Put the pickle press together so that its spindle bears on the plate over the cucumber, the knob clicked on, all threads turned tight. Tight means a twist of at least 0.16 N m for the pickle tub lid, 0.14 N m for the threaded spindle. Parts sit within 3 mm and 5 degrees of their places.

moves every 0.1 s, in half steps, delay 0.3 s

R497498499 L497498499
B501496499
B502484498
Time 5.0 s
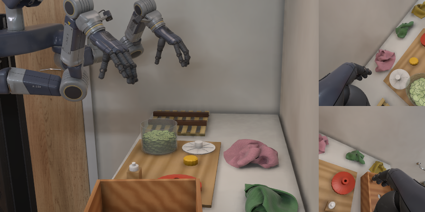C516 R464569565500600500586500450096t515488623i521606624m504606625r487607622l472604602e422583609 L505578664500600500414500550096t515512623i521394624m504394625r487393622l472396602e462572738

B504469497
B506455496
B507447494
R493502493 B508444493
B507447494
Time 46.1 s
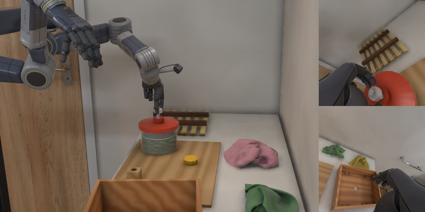C516 R445548525500600500585500447096t515488623i521606624m504606625r487607622l472604602e405562570 L492617641500600500496500400040t515481624i523426625m507426625r490460566l478461560e456548682

L496500500500498500500
hold
Lt500498500i500503500m500502500
L497498499500504500500t500490500i500511500m500510500e500492493
L497498499500506500500t500489500i500512500m500511500e499484491
L496498498500508500500t500490500i500506500m500510500e498488494
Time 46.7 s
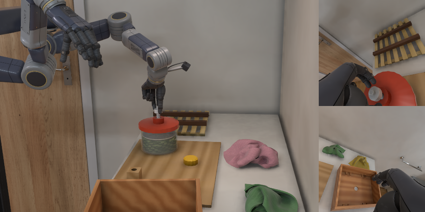C516 R446548526500600500585500447096t515488623i521606624m504606625r487607622l472604602e405562570 L492617641500600500522500403040t515481624i523426625m507426625r490460566l478461560e458543675

L496498498500510500500t500500499m500501500
L496500498500518500500t501492498i499506498m499504498r500500499l501500498
L496504498500530500500t501484495i499510497m499507496r500500497
L497504499500560500500t501481494i499511496m499509496l501500497e492500529
L497502499498588501500t500480494i498513496m500510496r500500497e486514556
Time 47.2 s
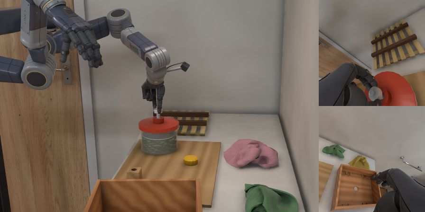C516 R445548526500600500585500447096t515488623i521606624m504606625r487607622l472604602e405562570 L492616641500600500516500401025t516474625i524434626m507434626r490460566l478461560e457540674

L497502499498602501500r500500497l501500497e478520573
L497502499499606498500r500500497e468520584
L497502499499608498500m500509497r500500497l500500498
L497502499500608500500r500499497l500500498
L496502500500608500500
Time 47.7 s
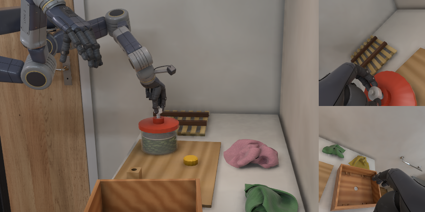C516 R445548525500600500585500447096t515488623i521606624m504606625r487607622l472604602e405562570 L492617641499600500456500410022t516472624i524435625m506435625r490460562l479461556e454541685

L496502500499606498500i499511497r500499498l500499498e428490581
L496502500499598498500
L496502500500588500500e446488546
L496502500498580501500t500481494r499499499l500499499
L497502499498570501500
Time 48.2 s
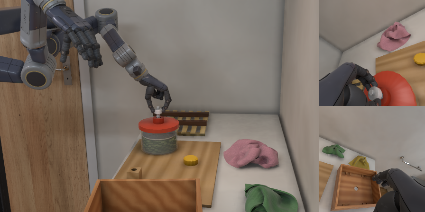C516 R445548526500600500585500447096t515488623i521606624m504606625r487607622l472604602e405562570 L492617641500600500401500488022t516472624i524436625m506435625r491459558l479461553e439540708

L497502499500560500500
L497502499500556500500t500481494r500498499l500499499
L498502501498558501500e494546516
L498502501498564501500
L498500501499566498500
